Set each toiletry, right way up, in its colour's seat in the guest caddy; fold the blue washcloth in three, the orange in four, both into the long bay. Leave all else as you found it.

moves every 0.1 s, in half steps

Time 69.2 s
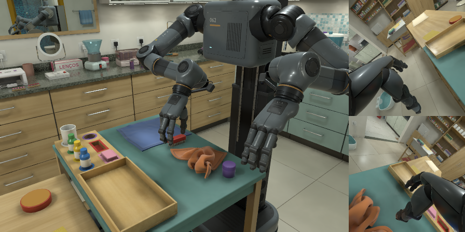C524 R507606445499600500443500418070t517503624i527589625m506590625r487540566e476559547 L557589387500600500571500570096t517513622i529394623m506393625r482393621e648563452

R607502477500488500500e539512448
R607504477500490498500e543510446
R607504479500490498500
R607504479500488500500
R601518480498488500500
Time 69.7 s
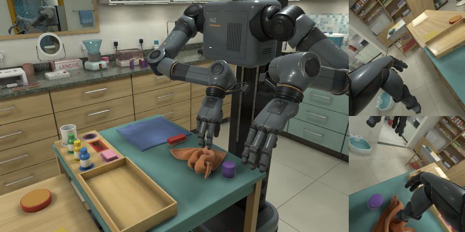C524 R537608439499600500453500412070t517503624i527589625m506590625r487540566e488562532 L557589387500600500571500570096t517513622i529394623m506393625r482393621e648563452

R590542480498488500500
R565560486500488500500
R535562494500490498500e524510492
R512546498498494498500
R502522500
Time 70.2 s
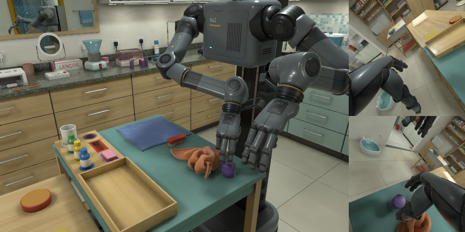C524 R549621437500600500460500408070t517503624i527589625m506590625r487540566e498565527 L557589387500600500571500570096t517513622i529394623m506393625r482393621e648563452

hold
R500500500
hold
hold
hold
R498508498t500504500i500496500m500495500e499494494
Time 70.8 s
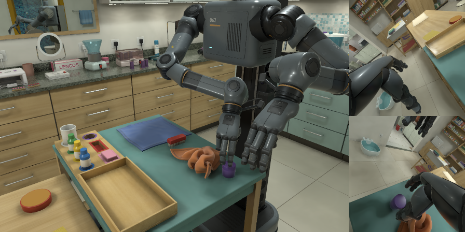C524 R549621437500600500460500408070t517503624i527589625m506590625r487540566e498565528 L557589387500600500571500570096t517513622i529394623m506393625r482393621e648563452

R499520496e500488490
R501532496t500504500i500496500m500495500e502488488
R501538496t500504500i500496500m500495500e505496493
R498534498t500504500i500496500m500495500
R498526500i500496500m500495500
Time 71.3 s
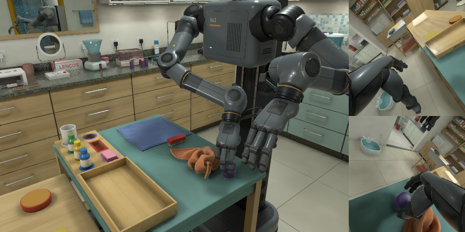C524 R549629436500600500460500408058t517509624i527583625m506582625r487540566e499564526 L557589387500600500571500570096t517513622i529394623m506393625r482393621e648563452

R500514500500500500500t500504500i500495500m500495500
Rt500504500i500495500m500495500
Rt500504500i500495500m500495500
Rt500504500i500495500m500495500
Rt500504500i500495500m500495500
